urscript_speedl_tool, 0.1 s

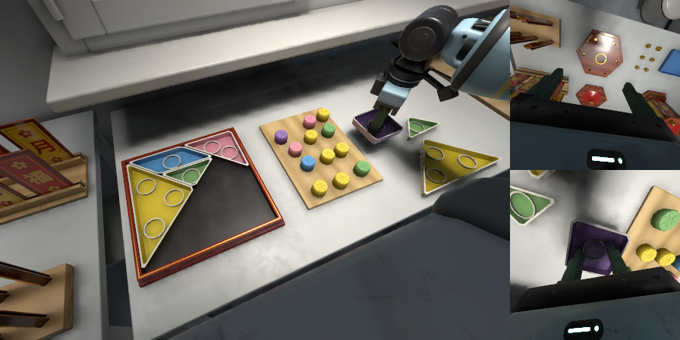R 301 399 422, 1 100 0, -57 0 -82, 42. L -618 147 -51, 0 100 0, -92 0 -39, 110. Base. Head -23 55. Camera 455, 0 82 58, 100 0 0

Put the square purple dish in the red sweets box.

speedl(in_tool([0.000, 0.000, 0.000, 0.00, 0.00, 0.00]), a=5) # right
rq_move(176) # right
speedl(in_tool([0.000, 0.000, 0.000, 0.00, 0.00, 0.00]), a=5) # left
rq_move(0) # left
set_base([0.000, 0.000, 0.00])
set_head([0.00, 0.00])
